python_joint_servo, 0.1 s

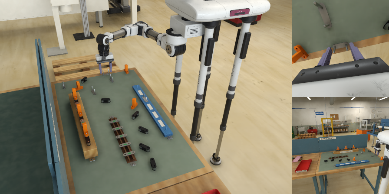R joints 79 93 -85 112 -85 94 -54, 663 -180 890, 0 0 -100, 100 -5 0, 57. Torso joints 587. Base. Camera 990 1348 1738, -31 -76 -57, -93 37 1
arm.servo_j([1.378, 1.619, -1.483, 1.950, -1.491, 1.636, -0.944])
arm.gripper.move(0.057)
torso.move(0.587)
base.move(0.000, 0.000, 0.000)

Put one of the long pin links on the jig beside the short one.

arm.servo_j([1.380, 1.607, -1.502, 1.954, -1.510, 1.622, -0.945])
